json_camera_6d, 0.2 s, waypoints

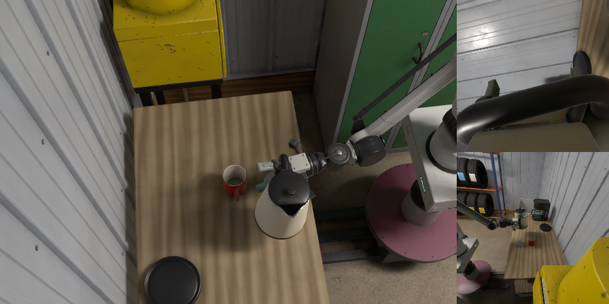R 85 80 1685, -96 25 -9, 4 48 87, 121. Base. Camera 1793, -5 -46 -89
{"arm": {"position": [0.085, 0.080, 1.685], "rotation": [-0.267, -0.838, 0.476, 0.043, 0.483, 0.875], "gripper": 0.121}, "base": [0.000, 0.000, 0.000]}

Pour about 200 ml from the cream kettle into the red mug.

{"arm": {"position": [0.094, 0.014, 1.705], "rotation": [-0.093, -0.868, 0.488, 0.092, 0.481, 0.872], "gripper": 0.126}, "base": [0.000, 0.000, 0.000]}
